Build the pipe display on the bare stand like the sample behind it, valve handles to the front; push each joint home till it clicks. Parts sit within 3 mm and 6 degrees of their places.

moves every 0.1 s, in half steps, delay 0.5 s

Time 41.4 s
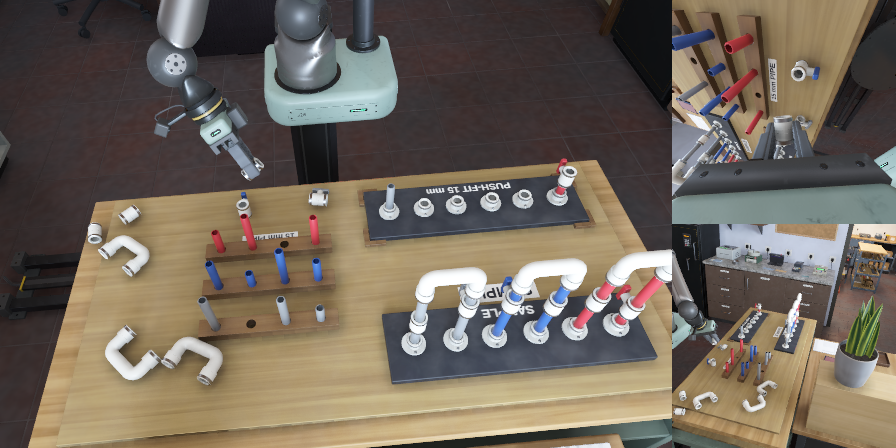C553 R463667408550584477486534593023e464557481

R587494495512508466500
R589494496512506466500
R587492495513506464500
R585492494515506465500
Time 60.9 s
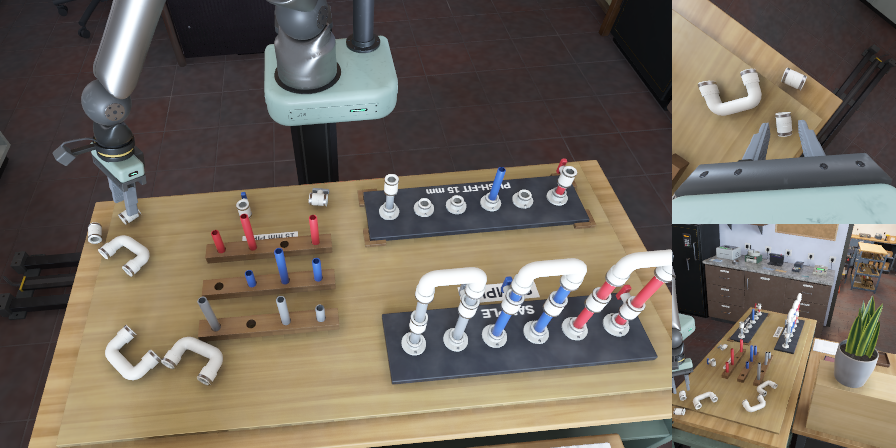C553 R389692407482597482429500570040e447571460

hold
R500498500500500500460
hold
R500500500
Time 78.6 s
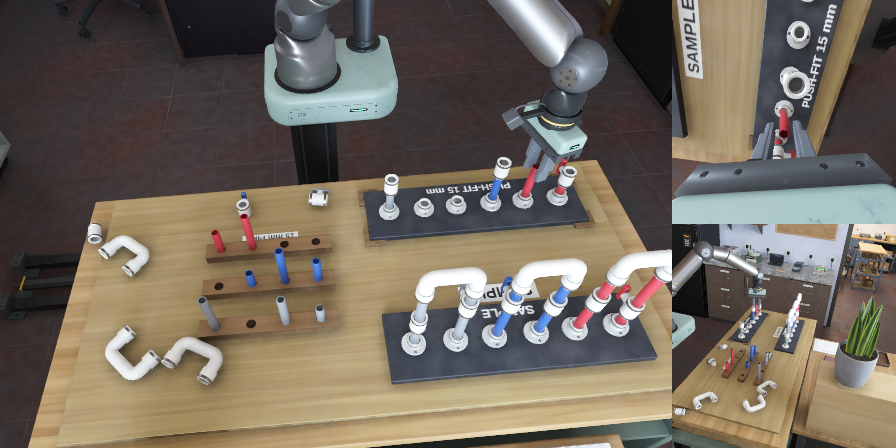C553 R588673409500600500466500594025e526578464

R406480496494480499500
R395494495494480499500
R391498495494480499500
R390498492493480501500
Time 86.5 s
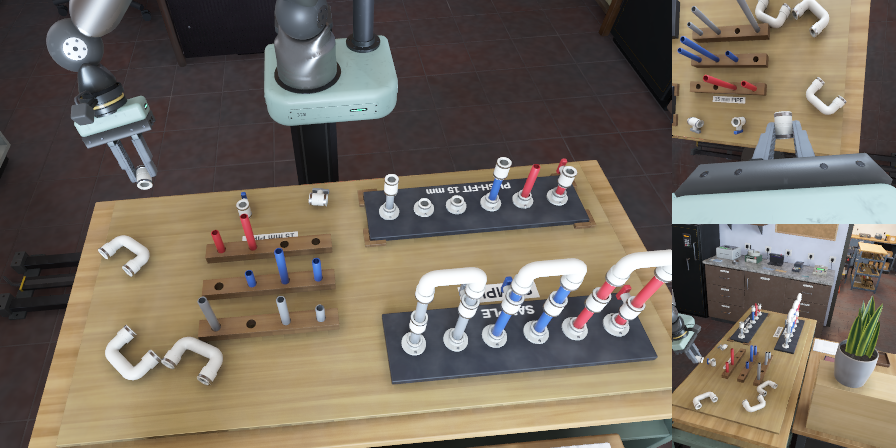C553 R417660400522594474403517480023e457561473

R611500510532510492500
R612498509532510492500
R612498509532510495500
R611498510531508497500
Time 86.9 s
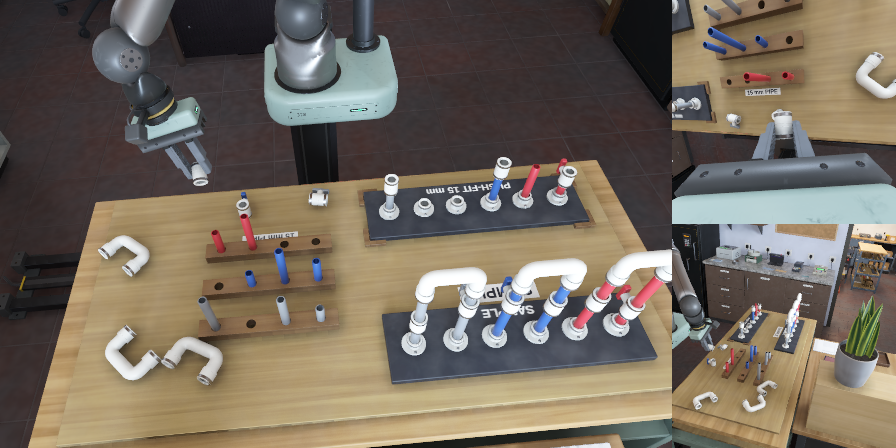C553 R441661402528596494404528493023e465559473

R609498509531508497500
R609498509533510498500
R609498509533508498500
R609496509532508499500
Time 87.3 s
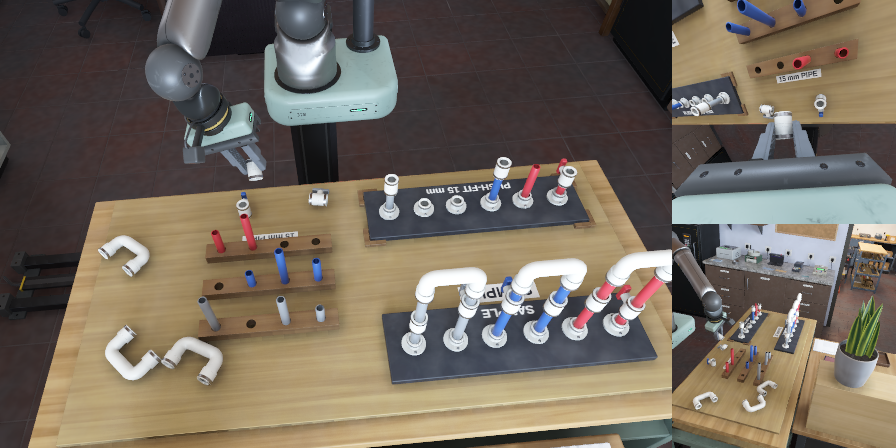C553 R465660404533593515406532508023e472560469

R609496509532508499500
R610498508534508500500e543530460
R610498508533506502500
R610496508532506504500
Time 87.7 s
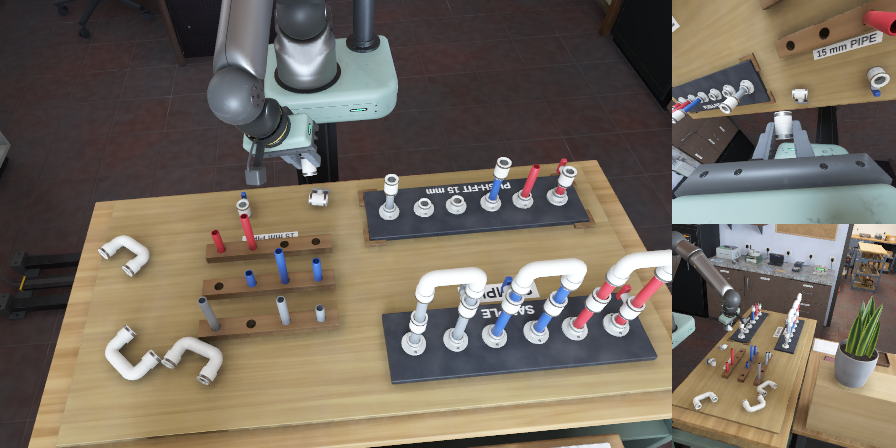C553 R490660406536586535407530522023e478563463

R607494508532506504500
R607496508532506504500
R609496509532504504500
R610494508530504503500
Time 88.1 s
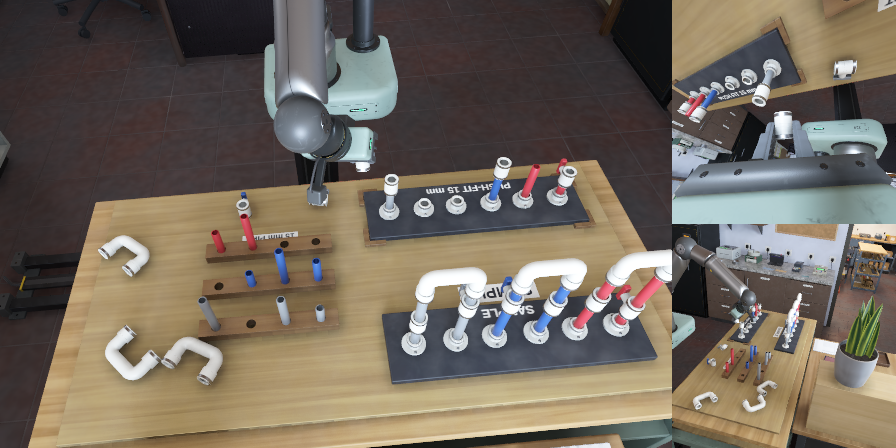C553 R514659408537575554408522533023e487569454

R608496507528504504500
R606498506520502504500
R609498505512502502500
R610498503
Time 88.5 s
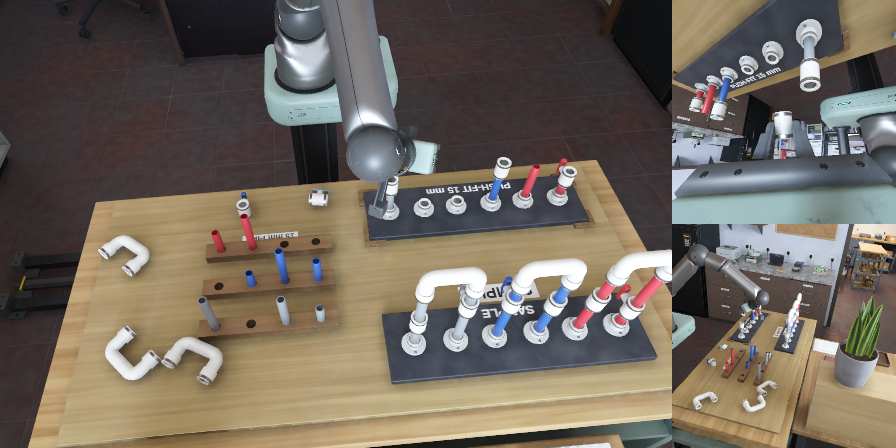C553 R538658409537561570409509540023e496579445

R606500503
R598506504
R588510502
R562518500
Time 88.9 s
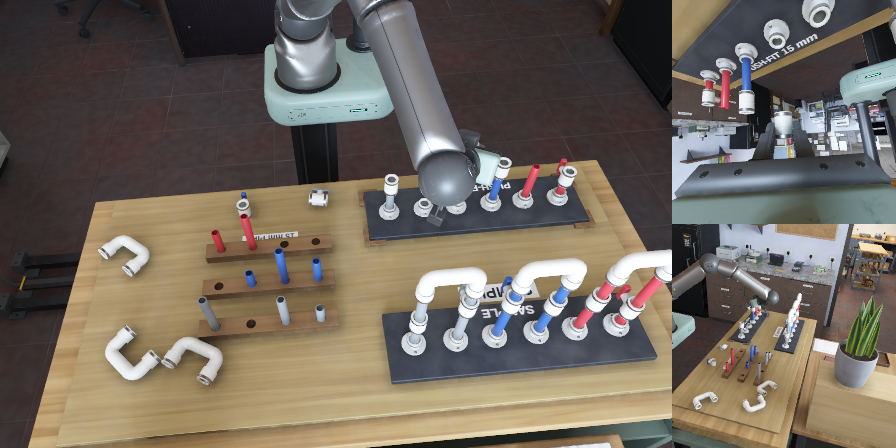C553 R562657410536551578409500542023e507589439

R537522500
R518520501
R506514501
hold
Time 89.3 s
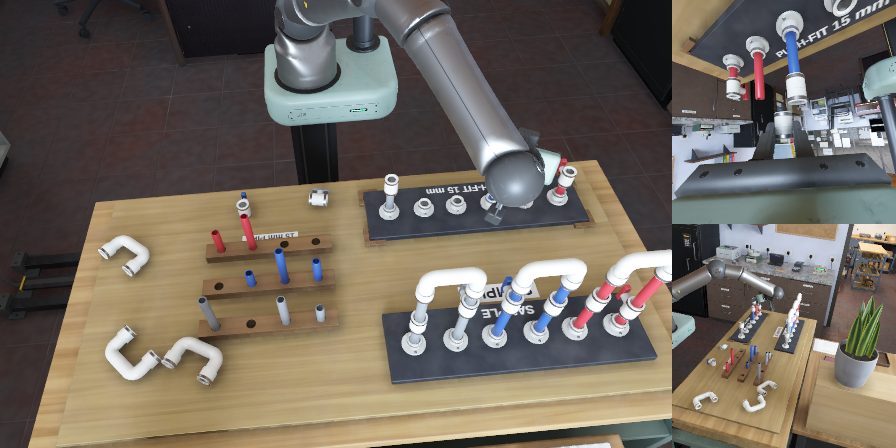C553 R581658411537550578409500543023e515596438

R498502499
hold
hold
hold
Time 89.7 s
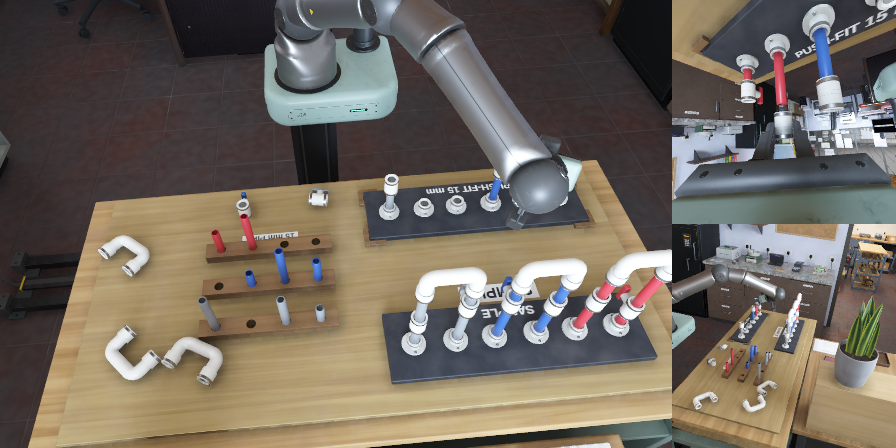C553 R589662411537550578410500543023e520603436

R498506499503500499500
R498514499
R499518497
R500520500
R500528500e511510501
R500534500497500501500e512512500
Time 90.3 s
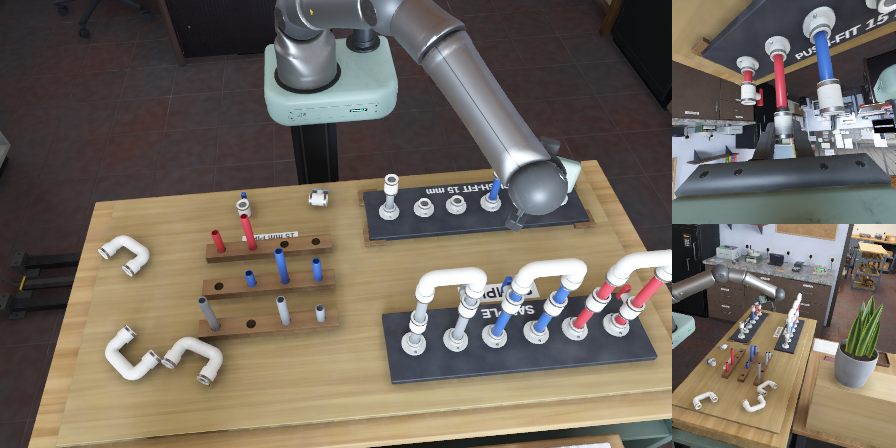C553 R589663411537550578410500543023e520603436

R500536500496500503500
R498542499495500504500
R498544499
R498542499494500506500
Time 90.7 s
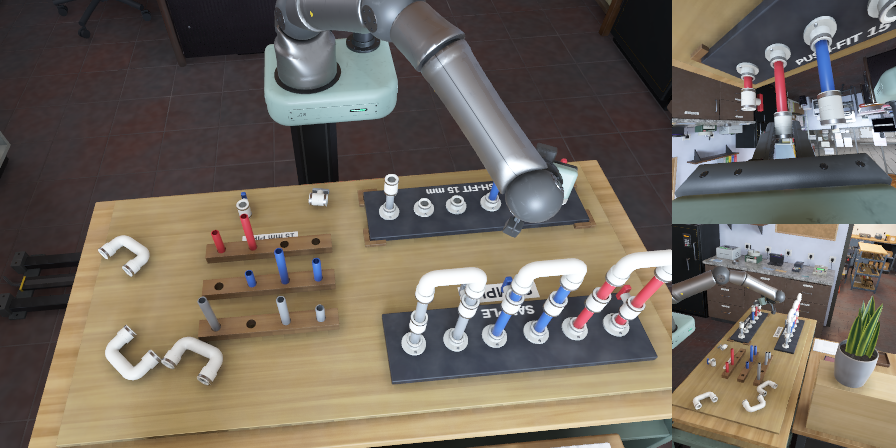C553 R588666410537549579410500543023e520605435

hold
hold
R500520500497500505500
R500500500500500504500
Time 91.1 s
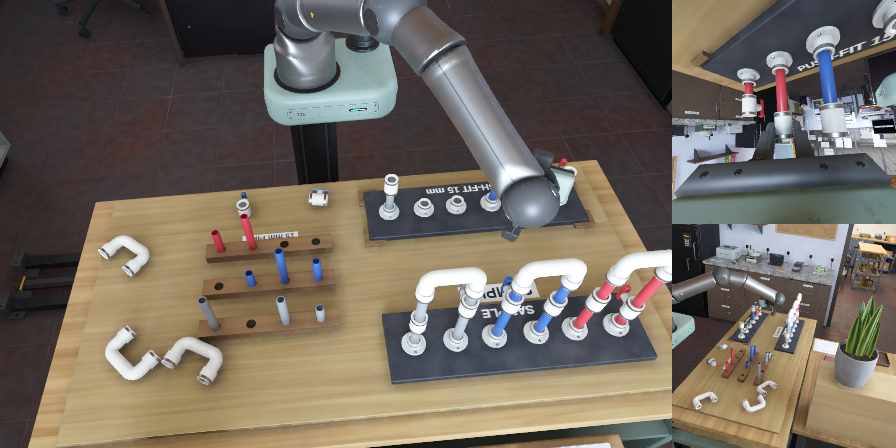C553 R588669410538549579410501543023e521607434

R499496502501500503500
hold
hold
R500496500500500500512
